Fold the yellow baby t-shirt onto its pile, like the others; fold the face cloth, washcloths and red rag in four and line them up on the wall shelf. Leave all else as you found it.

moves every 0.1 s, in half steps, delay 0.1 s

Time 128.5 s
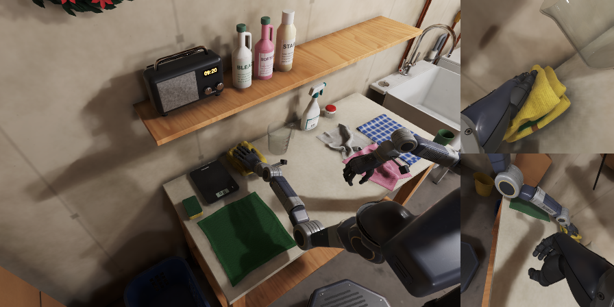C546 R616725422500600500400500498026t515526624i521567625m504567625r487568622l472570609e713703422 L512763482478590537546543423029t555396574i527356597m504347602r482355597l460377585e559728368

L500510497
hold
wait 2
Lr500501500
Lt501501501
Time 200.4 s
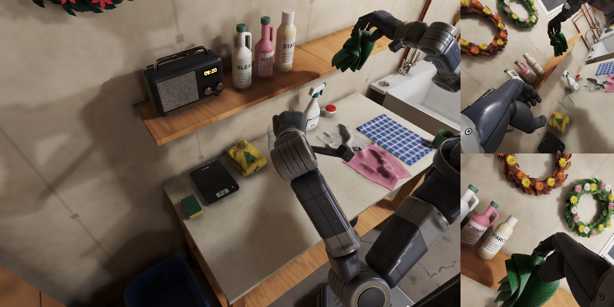C546 R602602481463571561463429560007t507538622i524557625m504563628r486557623l473553610e686633463 L535625385507588546487547413029t515475624i521432625m504431625r487432622l473429609e557649298

hold
hold
hold
hold
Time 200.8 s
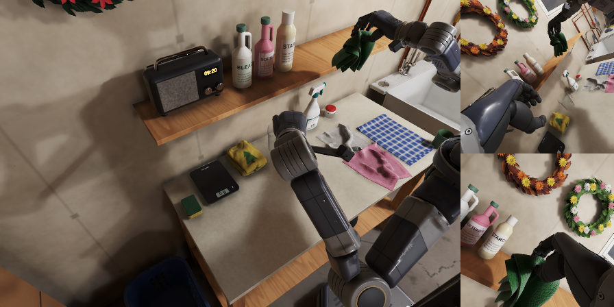C546 R602602481463571561463429560007t507538622i524557625m504563628r486557623l473553610e686633463 L535625385507588546487547413029t515475624i521432625m504431625r487432622l473429609e557649298

hold
hold
R498500511t511529487i496483493m501485493
R490500523503500503500t511524491i496486495m501486494r502493497
R481502536504500504500t510521493i497488496m501488495r501494498e503500500
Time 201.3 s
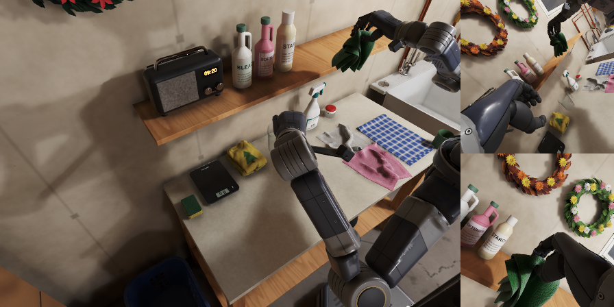C546 R601602482464571561463429560007t507538622i523557625m504563628r486557623l473553610e686633463 L535625385507588546487547413029t515475624i521432625m504431625r487432622l473429609e557649298

R474502547506500505500t510518494i498489496
R471502550506500505500t510517495i499490496r501495498
R471502550506500505500t510516496i499491497m500489496r501494498
R471502550506500505500t509515496
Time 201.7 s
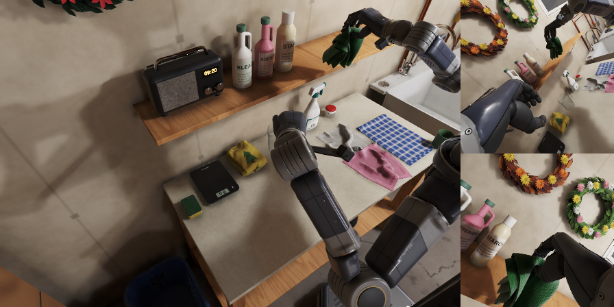C546 R595603492462568563465426558009t507536623i521557626m504563628r486557623l473553610e686634463 L535625385507588546487547413029t515475624i521432625m504431625r487432622l473429609e557649298

R471502550506500505500t509515496m500490496r501495498
R473502548506500505500i499491497r501495498l500499500e490494499
R473500548506502505500i499492497
R473502551506502505500t508515496
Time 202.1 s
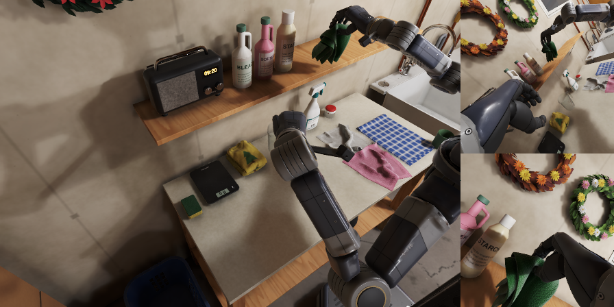C546 R588604503460564565467423555010t508535624i522558626m503562628r487555623l473553610e684634462 L535625385507588546487547413029t515475624i521432625m504431625r487432622l473429609e557649298

R471504550506500505500
R471504550
R471504550504500504500t508515496
R471506550504500504500e479486497
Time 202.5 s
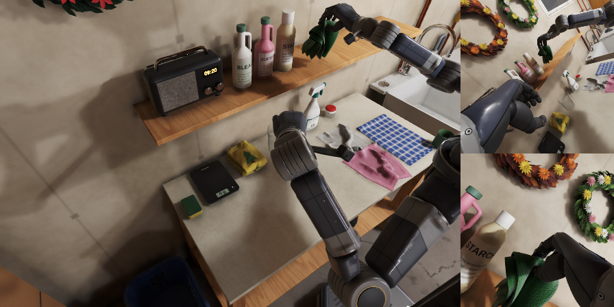C546 R581605515459561568469421552010t508535624i522558626m503562628r487555623l473552610e680633461 L535625385507588546487547413029t515475624i521432625m504431625r487432622l473429609e557649298

R474506549506500503500
R474504549504500504500
R471504550504500504500
R471504550506500505500
